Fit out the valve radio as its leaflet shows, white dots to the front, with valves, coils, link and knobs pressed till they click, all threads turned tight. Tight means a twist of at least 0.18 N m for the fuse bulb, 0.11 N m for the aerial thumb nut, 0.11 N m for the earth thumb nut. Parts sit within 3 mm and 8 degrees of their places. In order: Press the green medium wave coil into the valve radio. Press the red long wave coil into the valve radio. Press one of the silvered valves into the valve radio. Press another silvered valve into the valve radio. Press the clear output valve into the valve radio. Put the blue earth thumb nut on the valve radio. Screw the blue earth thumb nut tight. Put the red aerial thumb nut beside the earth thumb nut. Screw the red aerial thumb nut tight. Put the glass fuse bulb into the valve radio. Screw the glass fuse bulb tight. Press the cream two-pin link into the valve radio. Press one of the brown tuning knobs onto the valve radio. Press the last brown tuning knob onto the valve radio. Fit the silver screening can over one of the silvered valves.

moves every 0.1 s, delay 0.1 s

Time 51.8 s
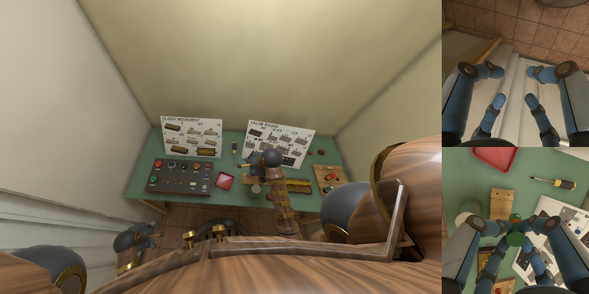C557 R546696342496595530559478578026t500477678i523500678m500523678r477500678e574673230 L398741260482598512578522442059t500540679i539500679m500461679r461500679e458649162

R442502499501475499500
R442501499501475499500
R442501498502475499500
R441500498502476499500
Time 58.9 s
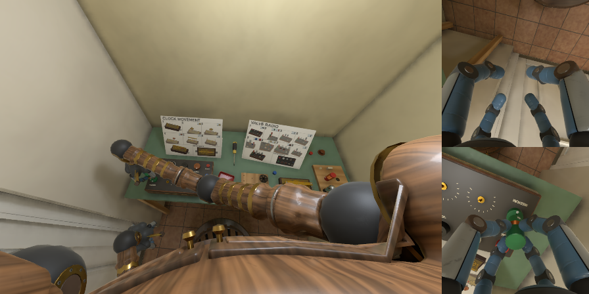C557 R396707335499600501411499546026t500477678i523499678m499522678r478499677e493646295 L399740260482598512578522442059t500540679i539500679m500461679r461500679e459649161

R502516499
R502521499
R503522499
R503521499
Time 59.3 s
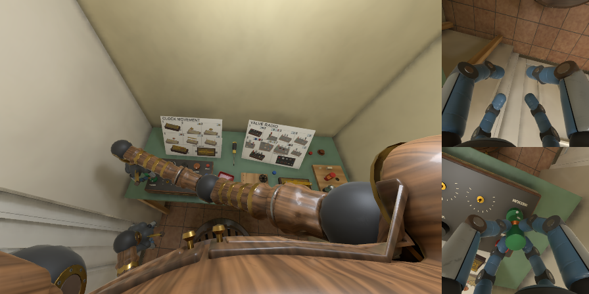C557 R395708336499600501411498546025t500477678i523499677m500522677r478499677e491646297 L398741260482598512578522442059t500540679i539500679m500461679r461500679e458649162

R503513499
R503506499499500499500
R502503500
R502502500
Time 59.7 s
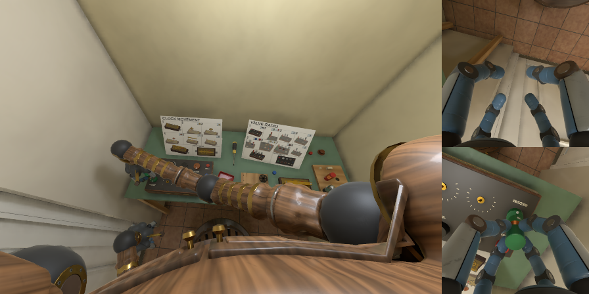C557 R395707336499600501411499546025t500477678i523499678m500522677r478499677e492646296 L398741260482598512578522442059t500540679i539500679m500461679r461500679e459649162

R503502499
hold
hold
hold
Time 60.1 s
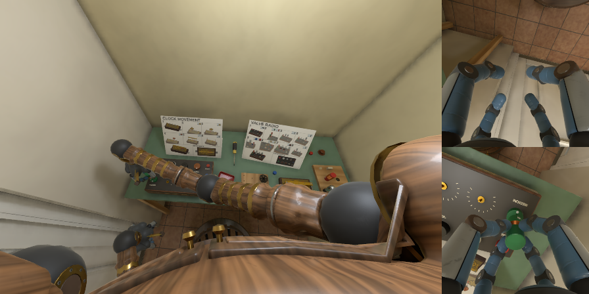C557 R396707335499600500411499546026t500477678i523499678m499522677r478499677e493646296 L399740260482598512578522442059t500540679i539500679m500461679r461500679e459649161

R502501499
R502500499
R502504499
R502510499
R502518498
R502525498
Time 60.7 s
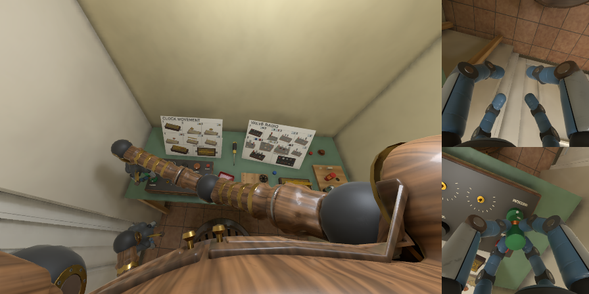C557 R395707336499600500411499546025t500477678i523499678m499522677r478499677e492646296 L398740260482598512578522442059t500540679i539500679m500461679r461500679e459649162

R503526499
R503523499
R502508499
R502496499
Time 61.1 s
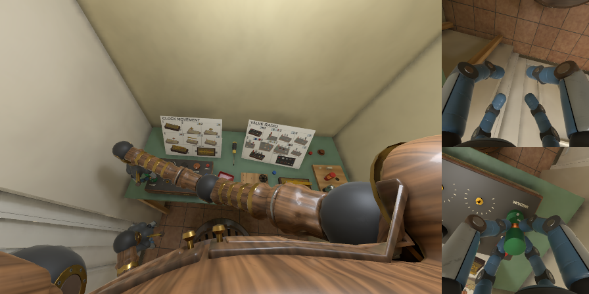C557 R395710336499600501411499546025t500476678i523499678m500521676r477499677e492646296 L398741260482598512578522442059t500540679i539500679m500461679r461500679e458649162

R502493499
R502492499
hold
hold
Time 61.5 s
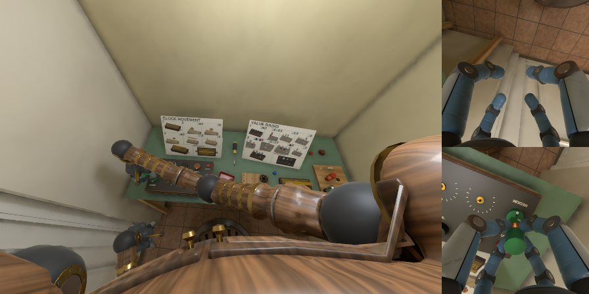C557 R396708335499600500411499546026t500476679i523500678m500522677r477500677e493646295 L399740259482598512578522442059t500540679i539500679m500461679r461500679e460649161

hold
hold
R501497499
hold
R502502499
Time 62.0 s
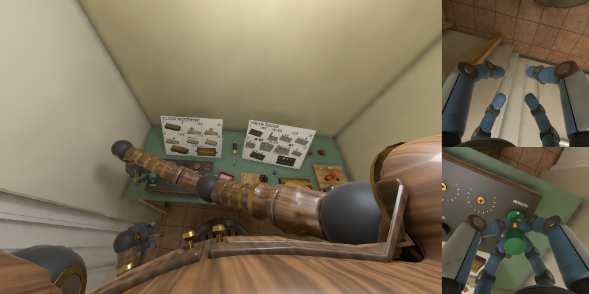C557 R396707335499600500411499546026t500476679i523500678m500522677r477500677e493646295 L399740259482598512578522442059t500540679i539500679m500461679r461500679e459649161

R501509499
R501516499
R501519499
R503519499
